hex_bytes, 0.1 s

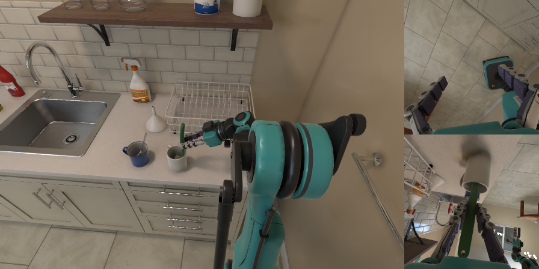R -66 601 548, -81 55 19, -23 0 -97, 22. L -668 567 146, 0 100 0, 76 0 64, 116. Camera 763, 0 71 70, 100 0 0

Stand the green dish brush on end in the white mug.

8038038037FB7FD80BFFF800800800800800800000
